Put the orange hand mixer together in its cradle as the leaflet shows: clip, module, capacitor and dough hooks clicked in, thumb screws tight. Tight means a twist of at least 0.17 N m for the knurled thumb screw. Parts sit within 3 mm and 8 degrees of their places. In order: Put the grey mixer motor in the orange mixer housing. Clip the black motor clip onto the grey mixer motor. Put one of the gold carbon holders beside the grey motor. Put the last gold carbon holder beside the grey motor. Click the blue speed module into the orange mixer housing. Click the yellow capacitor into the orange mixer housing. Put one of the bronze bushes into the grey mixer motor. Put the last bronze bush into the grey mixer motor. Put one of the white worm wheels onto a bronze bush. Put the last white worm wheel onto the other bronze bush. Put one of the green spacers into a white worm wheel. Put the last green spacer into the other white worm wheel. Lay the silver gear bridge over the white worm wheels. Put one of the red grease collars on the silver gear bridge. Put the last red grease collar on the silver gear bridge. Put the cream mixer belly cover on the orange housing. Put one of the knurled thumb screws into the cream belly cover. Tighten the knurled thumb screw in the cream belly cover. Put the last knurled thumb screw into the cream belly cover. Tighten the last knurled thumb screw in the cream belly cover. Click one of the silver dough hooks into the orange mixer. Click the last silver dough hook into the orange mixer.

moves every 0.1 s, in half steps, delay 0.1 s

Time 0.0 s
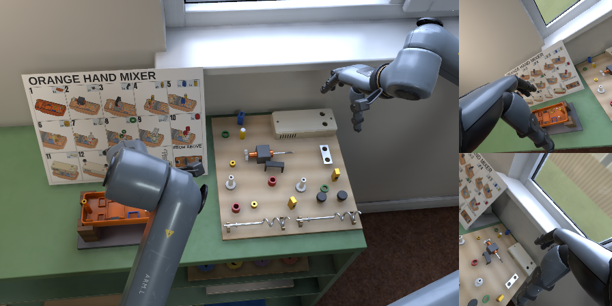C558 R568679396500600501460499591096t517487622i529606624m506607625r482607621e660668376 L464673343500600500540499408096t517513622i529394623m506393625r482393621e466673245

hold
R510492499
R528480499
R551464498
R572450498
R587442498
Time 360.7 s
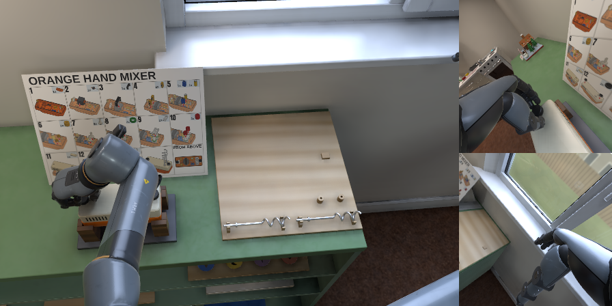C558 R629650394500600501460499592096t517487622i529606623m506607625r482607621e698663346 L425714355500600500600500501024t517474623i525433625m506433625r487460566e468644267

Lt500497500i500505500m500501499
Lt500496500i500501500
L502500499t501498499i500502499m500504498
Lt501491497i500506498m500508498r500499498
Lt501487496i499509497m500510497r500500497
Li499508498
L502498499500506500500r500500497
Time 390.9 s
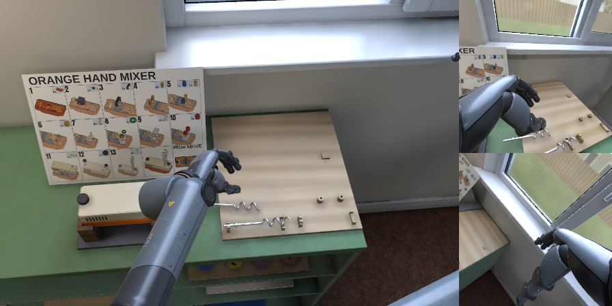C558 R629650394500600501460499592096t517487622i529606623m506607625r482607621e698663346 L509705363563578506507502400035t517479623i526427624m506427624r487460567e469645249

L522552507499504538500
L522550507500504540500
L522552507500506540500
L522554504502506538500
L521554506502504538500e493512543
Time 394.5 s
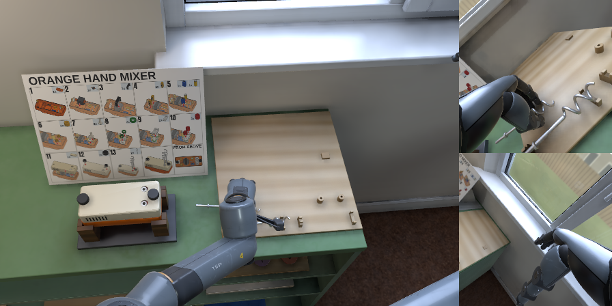C558 R629650394500600501460499592096t517487622i529606623m506607625r482607621e698663346 L517746365501600504491504400021t517473624i525435625m506436625r487460567e465659273

Lt503471490i499511496m500511495r500500497
Lt504467486i499516494m500515493r500500497
Lr500500497
L500492500499500498500i499518494m500517493r500500497
L498472501499500496500r500500497
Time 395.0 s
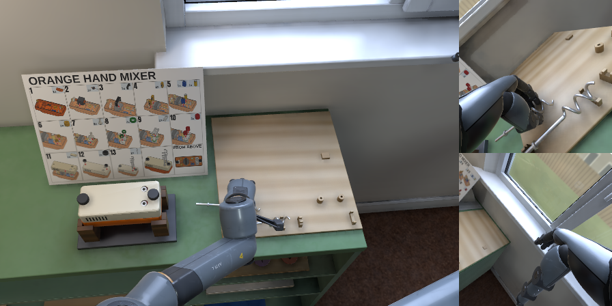C558 R629650394500600501460499592096t517487622i529606623m506607625r482607621e698663346 L517747365501600504491504400017t516468622i525435624m506435624r487460563e465659273

L496450501499500490500r500500497
L492438499499500477500r500500497e505454466
L487434498498498470500
L482432500496498469500r500499498
L479436500496498469500
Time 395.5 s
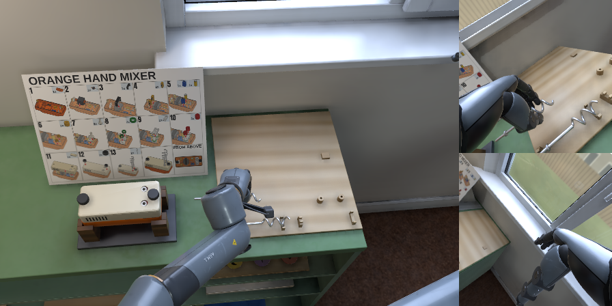C558 R629650394500600501460499592096t517487622i529606623m506607625r482607621e698663346 L515732365519598502493503400017t516468623i525435624m506435624r487460559e466651267

L474438501498498470500
L470442500496498471500r500499499
L466444498496498471500e502496472
L465444496496498469500e499510474
L459444496497500466500e499512477
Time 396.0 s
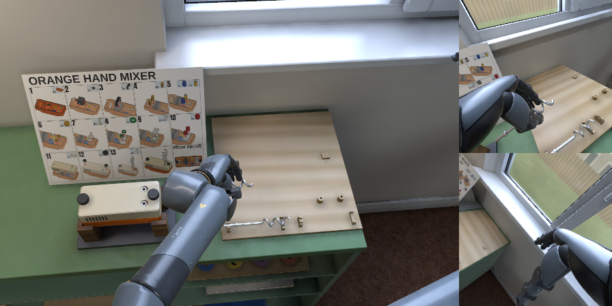C558 R629650394500600501460499592096t517487622i529606623m506607625r482607621e698663346 L508716365545589501496503400017t516468623i525435624m506435624r487458557e468644258

L458436497497500463500
L453432498497500460500
L453432498497500460500
L455440497497498466500
L460454497496498471500
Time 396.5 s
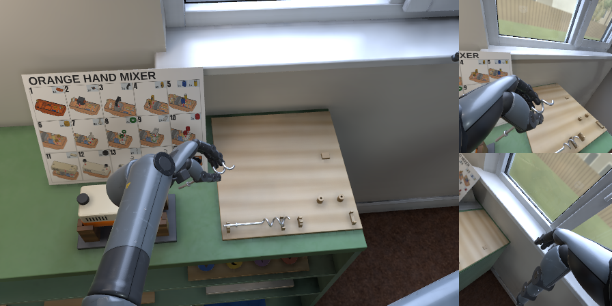C558 R629650394500600501460499592096t517487622i529606623m506607625r482607621e698663346 L497698365572569500498503400017t516468623i525435624m506435624r487458557e468646254

L466462498497500473500e494518505
L465464499499500474500e490536501
L459468499497500476500e487552501
L458468497497500476500e489554502
L451468498499498472500e491554505
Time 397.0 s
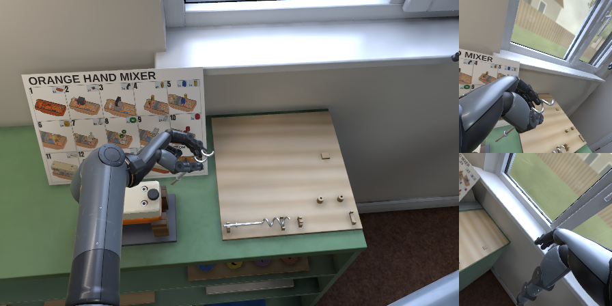C558 R629650394500600501460499592096t517487622i529606623m506607625r482607621e698663346 L487687364586550499499501400017t516468623i525435624m506435624r487458557e466653255

L436470497499498466500e490562516
L422480496500498463500e493572522
L417496496500498460500e494570532
L417510496498498462500e500568540
L424516498500500463500e505570549
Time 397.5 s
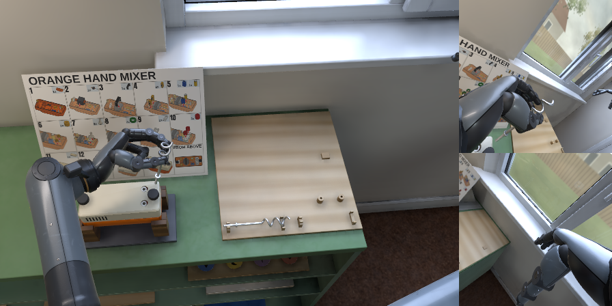C558 R629651394500600501460499592096t517487622i529606623m506607625r482607621e698663346 L469682363598520501501500400017t516468623i525435624m506435624r487458557e464670260

L436522497499500469500e508560549
L456526499498500480500e510544536
L476518500501500492500e507528526
L492508499500500497500
hold
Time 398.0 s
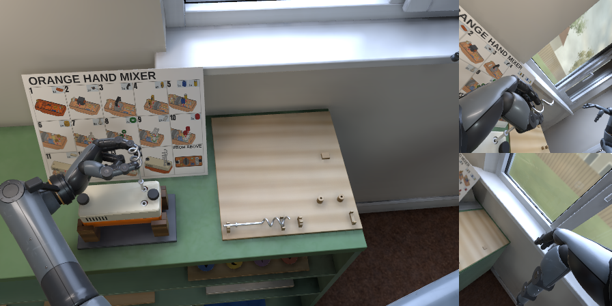C558 R628650394500600501460499592096t517487622i529606623m506607625r482607621e698663346 L456686363600500502502499400017t516468623i525435624m506435624r487458557e466683270

Lt505470487r500499500
hold
hold
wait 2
L504498499504500502500
L507498496507500502500
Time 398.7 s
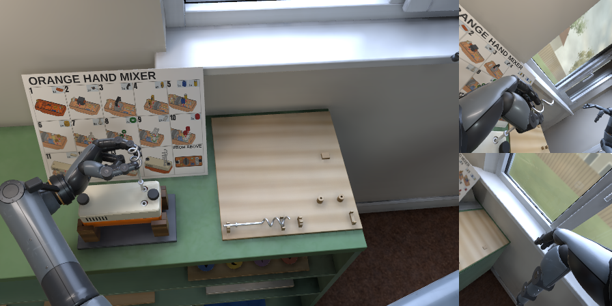C558 R629650394500600501460499592096t517487622i529606623m506607625r482607621e698663346 L456686363600500502502499400017t517468623i525435624m506435624r486457557e466684270

L506500495505500503500e502514493
Le505518496
hold
L501500502502500499500
hold
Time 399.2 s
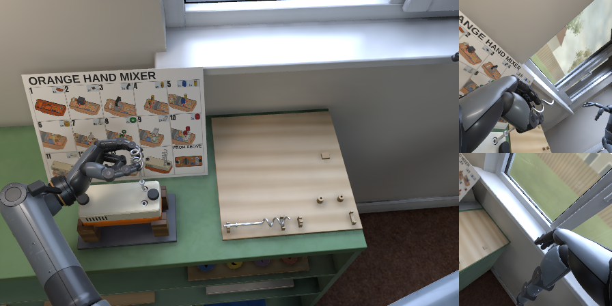C558 R629650394500600501460499592096t517487622i529606623m506607625r482607621e698663346 L457686362600502502502503400017t517468623i525435624m506435624r486457557e466686269

hold
hold
L500500500498500501500
L498502504497500503500
L500504506
Le504510505
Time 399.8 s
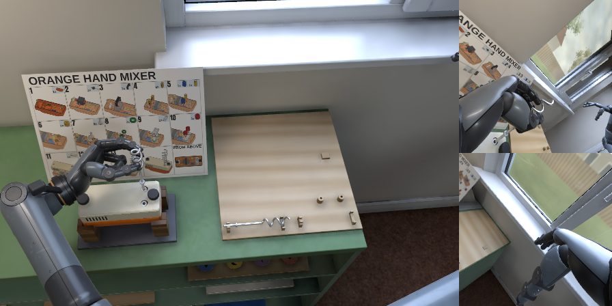C558 R629650394500600501460499592096t517487622i529606623m506607625r482607621e698663346 L457687363600503502502502400017t517468623i525435624m506435624r486457557e466686270

L500502500
L500502500
L500504500e503512503
L500504500e506516500
L500504500e504514502
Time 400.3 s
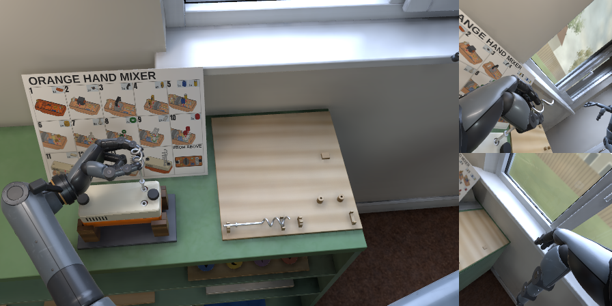C558 R629650394500600501460499592096t517487622i529606623m506607625r482607621e698663346 L457687363600503502502502400017t517468623i525435624m506435624r486457557e467688271

L500504500e504510502
L500506500e505512503
L500506500e505512503
L500506500e504510502
L502508499
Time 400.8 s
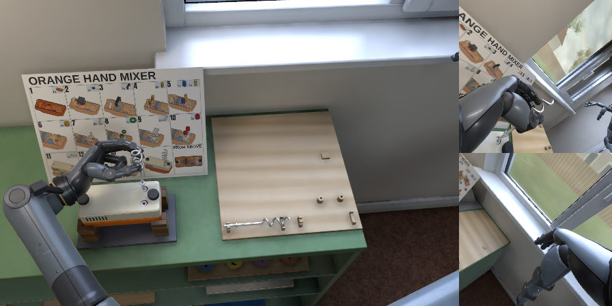C558 R629650394500600501460499592096t517487622i529606623m506607625r482607621e698663346 L457689363600503502502502400017t517468623i525435624m506435624r486457557e468692272

L502508499
L500508500
L500506500
hold
hold
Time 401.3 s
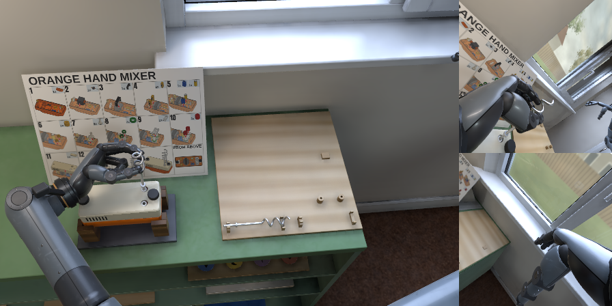C558 R629650394500600501460499592096t517487622i529606623m506607625r482607621e698663346 L457691363600503502502502400017t517468623i525435624m506435624r486457557e469693272

hold
L499500498
hold
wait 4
L502504499
L502508499t505471488i498519493m500517492
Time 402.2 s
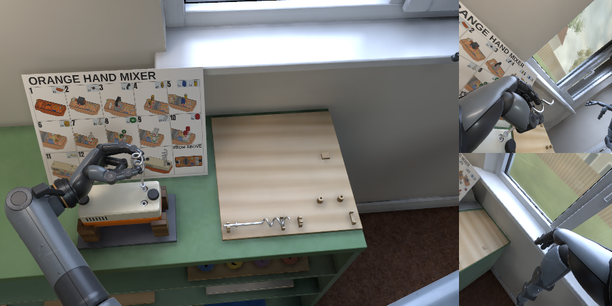C558 R629650394500600501460499592096t517487622i529606623m506607625r482607621e698663346 L457691363600503502502502400017t517468623i525435624m506435624r486457557e469693272

L500510500
L500510500
L500510500
L500514500498500501500
L498518501
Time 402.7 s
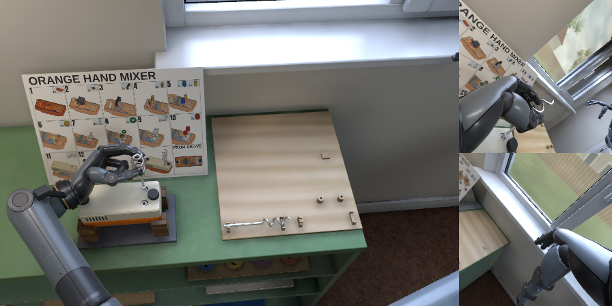C558 R629650394500600501460499592096t517487622i529606623m506607625r482607621e698663346 L457693363600503502502503400017t518469623i525435624m506436624r486457557e469694272

L497520500
L497520500
hold
hold
L497514500
L497508500
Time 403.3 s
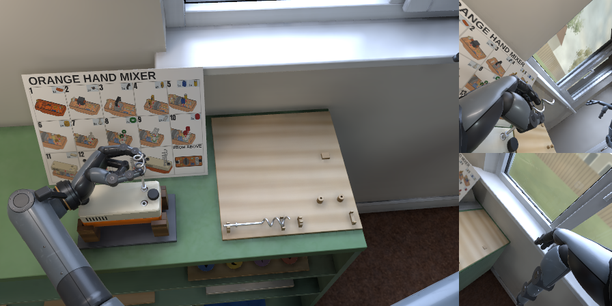C558 R629650394500600501460499592096t517487622i529606623m506607625r482607621e698663346 L457693363600503502502503400017t519469623i525435624m506436624r486457557e469694273

L497504500t502471488
L498500501
L498496501
L500494500
L500494500
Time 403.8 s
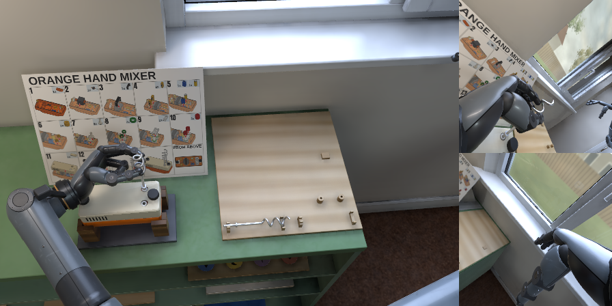C558 R629650394500600501460499592096t517487622i529606623m506607625r482607621e698663346 L457693363600503502502502400017t517469623i525435624m506436624r486457557e469694272

hold
hold
Lt503477492i499514495m500513494
Lt501492498i500505499m500505498
Lt500501500i500499500m500499500
